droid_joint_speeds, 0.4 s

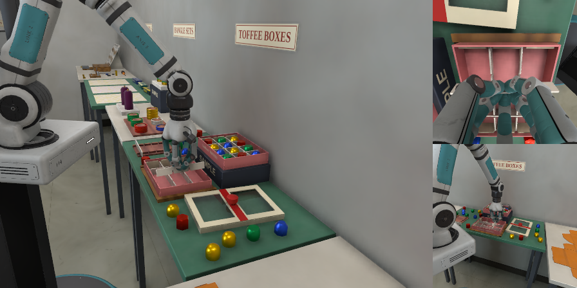R joints -14 13 126 1 41 -141, 462 103 74, 0 1 -100, -90 44 1, 4, tips 0 -14 145, 12 -5 146, 6 8 148, -4 5 149, -10 -4 148. Torso joints 605. Base. Camera 631 -782 473, -6 94 -34, 100 8 3

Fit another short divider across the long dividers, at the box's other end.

[0.08, 0.04, 0.04, 0.24, -0.09, -0.27, 0.98, 0.000, 0.000, 0.000, 0.000, 0.000, 0.000, 0.000, 0.000, 0.000, 0.000, 0.000, 0.000, 0.000, 0.000, 0.000, 0.000, 0.000, 0.000, 0.000]
